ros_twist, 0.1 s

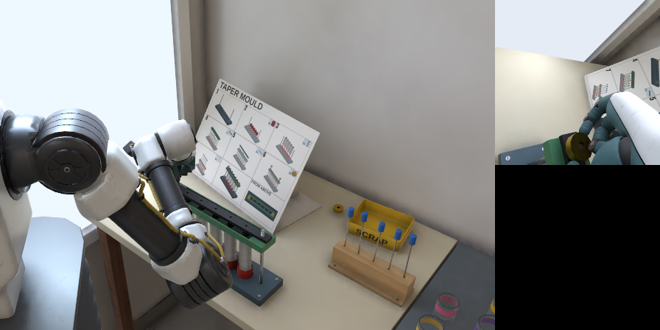R 413 -333 950, -1 -1 -100, 100 -3 -1, 18, tips 16 24 107, 17 70 108, 6 43 73, -10 40 65, -21 38 58. Base. Camera -649 -319 1729, 81 -15 -56, -17 -98 1

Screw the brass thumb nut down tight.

twist: {linear: {x: -0.001, y: 0.004, z: -0.001}, angular: {x: 0.00, y: 0.03, z: 1.78}}
gripper: {position: 0.017}
thumb: {thumb_x: 0.000, thumb_y: 0.000, thumb_z: 0.000}
index: {index_x: 0.000, index_y: 0.000, index_z: 0.000}
middle: {middle_x: 0.000, middle_y: 0.000, middle_z: 0.000}
ring: {ring_x: 0.000, ring_y: 0.000, ring_z: 0.000}
little: {little_x: 0.000, little_y: 0.000, little_z: 0.000}
cmd_vel: {linear: {x: 0.000, y: 0.000}, angular: {z: 0.00}}
